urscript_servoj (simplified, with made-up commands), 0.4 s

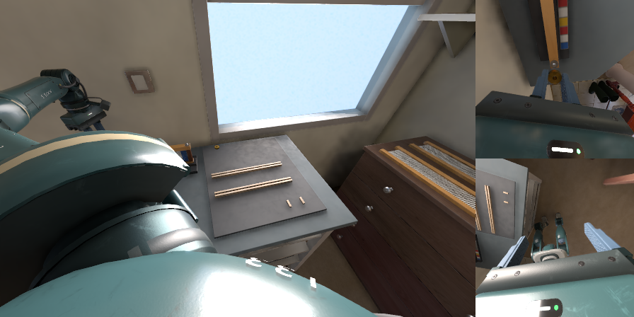R joints 149 31 -117 92 -41 97 -128, 390 -145 472, 0 0 -100, 0 -100 0, 110. L joints 85 120 -87 59 -87 91 69, 44 779 204, -1 0 -100, -77 -64 1, 25. Torso joints 461. Base. Head 47 42. Camera 86 61 555, 51 54 -67, 73 -68 0
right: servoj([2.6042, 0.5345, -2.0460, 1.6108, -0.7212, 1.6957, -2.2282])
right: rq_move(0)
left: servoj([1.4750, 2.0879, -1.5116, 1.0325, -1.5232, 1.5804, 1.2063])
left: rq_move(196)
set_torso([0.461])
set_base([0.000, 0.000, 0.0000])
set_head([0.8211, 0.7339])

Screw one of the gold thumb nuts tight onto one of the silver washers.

right: servoj([2.6081, 0.5293, -2.0433, 1.5960, -0.7164, 1.7078, -2.2328])
left: servoj([1.4715, 2.0873, -1.5042, 1.0324, -1.5273, 1.5839, 1.2136])
left: rq_move(255)
set_torso([0.456])
